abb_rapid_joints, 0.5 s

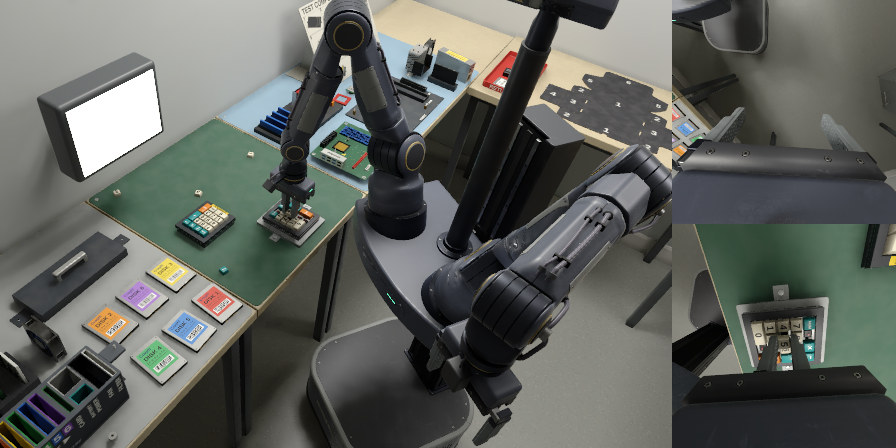R joints -17 26 -45 136 0 16 124, 285 -297 56, 0 0 -100, 54 -84 0, 17. L joints 16 -5 -3 92 -19 87 -19, 327 412 357, 0 0 -100, 0 100 0, 110. Torso joints 549. Base. Camera 708 623 1054, -37 -60 -71, -90 42 11
T_ROB_R: MoveAbsJ [-16.8,26.4,-44.5,136.3,0.1,15.8,124.1], vmax, fine, tool0;
T_ROB_R: g_MoveTo 17.4;
T_ROB_L: MoveAbsJ [16.0,-5.0,-3.3,91.7,-19.2,86.7,-19.3], vmax, fine, tool0;
T_ROB_L: g_MoveTo 110.0;
Set_torso [549.3];
Set_base [0.0,0.0,0.0];

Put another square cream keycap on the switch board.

T_ROB_R: MoveAbsJ [-15.0,27.8,-43.0,135.8,1.0,15.1,123.6], vmax, fine, tool0;
T_ROB_R: g_MoveTo 32.4;
